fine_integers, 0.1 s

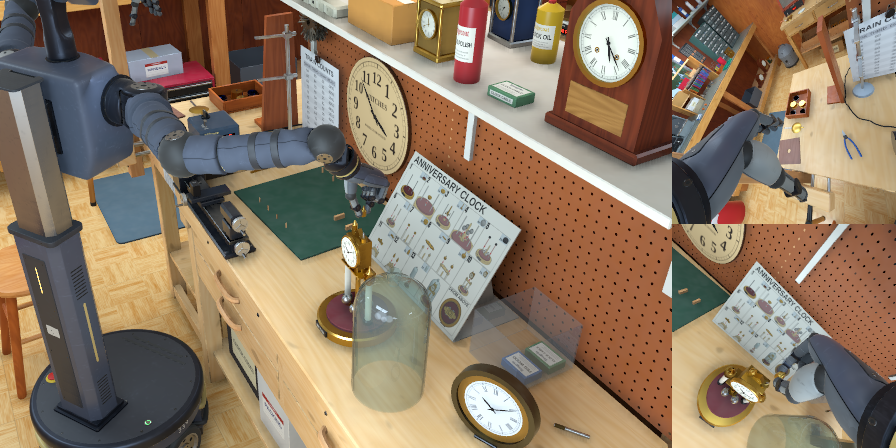R 52 -820 317, 2 0 -100, 91 -42 2, 1, tips 16 36 124, 16 58 125, 7 45 63, -10 43 56, -22 41 51. L 540 176 456, 0 0 -100, -100 0 0, 96, tips 15 12 123, 21 -106 124, 4 -106 125, -13 -107 122, -28 -104 102. Base. Camera -1114 -1381 1111, 74 40 -54, 48 -88 0
5191,-81988,31740,26322,16898,190,92,1551,3571,12368,1574,5849,12541,652,4476,6258,-1004,4319,5567,-2177,4143,5068,54013,17620,45609,22211,-22210,8,9600,1507,1200,12308,2107,-10565,12424,400,-10619,12530,-1252,-10690,12154,-2812,-10437,10222,0,0,0

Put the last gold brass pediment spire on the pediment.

4852,-82241,30278,26332,16895,130,0,1662,4527,12059,1774,4786,12138,648,4481,6254,-1017,4347,5550,-2135,4143,5065,54006,17605,45616,22212,-22212,3,9600,1507,1200,12309,2107,-10565,12424,400,-10619,12530,-1252,-10690,12154,-2812,-10437,10222,1,1,4
